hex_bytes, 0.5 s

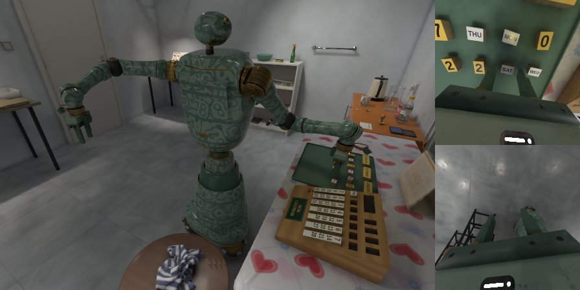R -631 445 890, 0 100 0, -1 0 100, 55. L 552 580 795, 0 100 0, -62 0 -79, 43. Base. Camera 1369, 0 48 88, 100 1 0

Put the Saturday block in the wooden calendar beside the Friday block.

8008008008008008007ED8017FE8928008008009C2800800800
